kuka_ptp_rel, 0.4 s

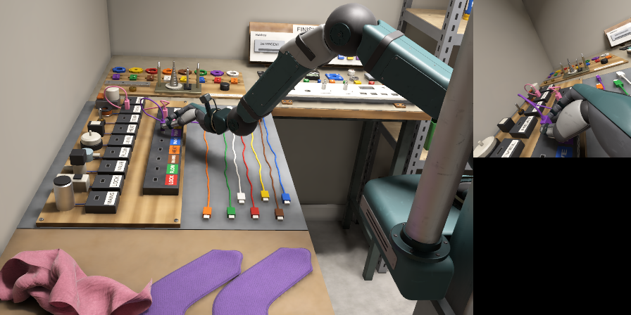R joints -49 59 85 -36 75, 543 601 62, 3 92 -40, 100 -4 0, 6, tips 15 32 125, 16 59 126, 7 45 63. Torso joints 626. Base. Camera -600 527 608, 87 -9 -49, -7 -100 6

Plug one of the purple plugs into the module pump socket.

PTP_REL {A1 0.00, A2 0.29, A3 -0.16, A4 -0.12, A5 0.00}
GRIP(0.0)
SET_thumb({thumb_x 0.9, thumb_y 6.1, thumb_z -3.0})
SET_index({index_x 1.1, index_y -4.5, index_z -3.0})
